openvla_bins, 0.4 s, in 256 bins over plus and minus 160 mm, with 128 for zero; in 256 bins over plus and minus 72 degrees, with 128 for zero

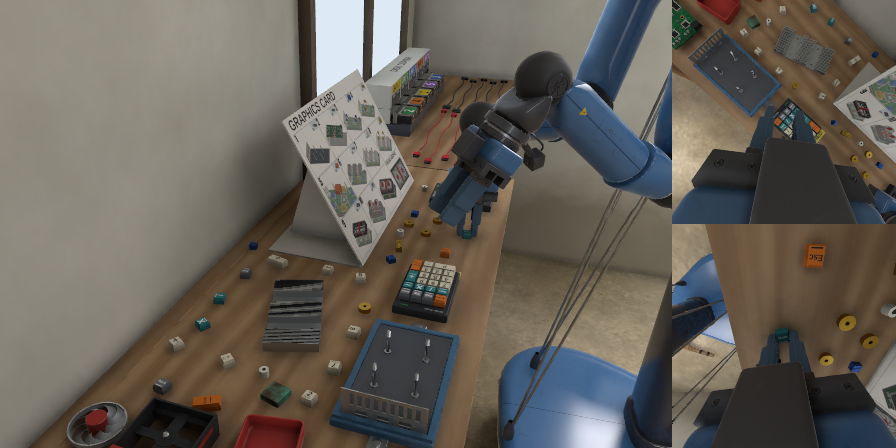R 266 9 1159, 0 88 47, -99 -6 12, 17. L 161 -20 839, -55 79 27, -24 -45 86, 28. Base. Camera 564, 0 -88 -47

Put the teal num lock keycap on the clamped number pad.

128 93 121 128 145 137 33 128 128 128 128 128 128 77 128 128 128
